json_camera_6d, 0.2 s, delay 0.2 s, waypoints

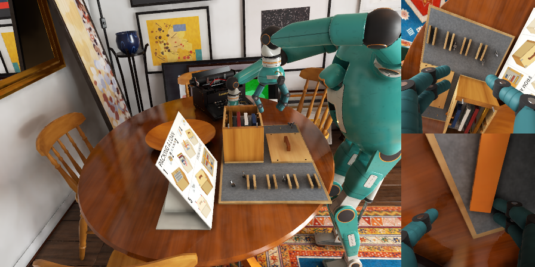R 189 -52 1662, 9 90 43, -39 43 -81, 78, tips 0 -52 146, 12 42 147, -12 44 147. L 244 -92 1034, 8 89 44, -98 15 -11, 49, tips 0 34 146, 12 -33 146, -12 -33 146. Base. Camera 736, -9 -89 -44
{"right": {"position": [0.189, -0.052, 1.662], "rotation": [0.915, 0.100, -0.390, -0.394, 0.429, -0.813], "gripper": 0.078, "thumb": [0.000, -0.052, 0.146], "index": [0.012, 0.042, 0.147], "middle": [-0.012, 0.044, 0.147]}, "left": {"position": [0.244, -0.092, 1.034], "rotation": [0.168, 0.426, -0.889, -0.982, 0.149, -0.114], "gripper": 0.049, "thumb": [0.000, 0.034, 0.146], "index": [0.012, -0.033, 0.146], "middle": [-0.012, -0.033, 0.146]}, "base": [0.000, 0.000, 0.000]}

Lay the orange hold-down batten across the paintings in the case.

{"right": {"position": [0.214, -0.063, 1.676], "rotation": [0.786, 0.210, -0.581, -0.612, 0.399, -0.683], "gripper": 0.057, "thumb": [0.000, -0.038, 0.146], "index": [0.012, 0.035, 0.147], "middle": [-0.012, 0.035, 0.147]}, "left": {"position": [0.244, -0.093, 1.034], "rotation": [0.161, 0.427, -0.890, -0.983, 0.148, -0.107], "gripper": 0.050, "thumb": [0.000, 0.033, 0.145], "index": [0.012, -0.033, 0.146], "middle": [-0.012, -0.033, 0.146]}, "base": [-0.001, 0.000, 0.000]}
